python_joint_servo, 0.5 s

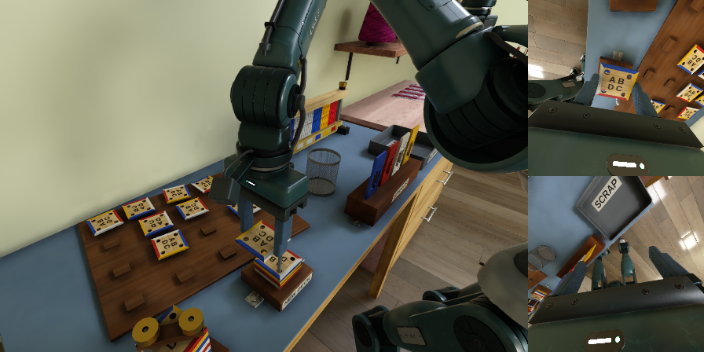R joints 113 35 -86 104 -67 102 -108, 400 -116 302, 0 0 -100, 0 -100 0, 110. L joints 134 18 93 131 -115 -51 -18, 90 516 143, 0 0 -100, 86 51 0, 58. Torso joints 410. Base. Camera -196 607 439, 81 -25 -53, -29 -96 2
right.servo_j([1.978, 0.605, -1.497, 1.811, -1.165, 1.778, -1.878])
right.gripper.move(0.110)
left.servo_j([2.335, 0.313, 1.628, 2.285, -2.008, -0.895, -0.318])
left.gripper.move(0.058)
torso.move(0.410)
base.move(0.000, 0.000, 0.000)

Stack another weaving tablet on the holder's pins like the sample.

left.servo_j([2.317, 0.203, 1.716, 2.398, -1.937, -0.856, -0.313])
left.gripper.move(0.048)
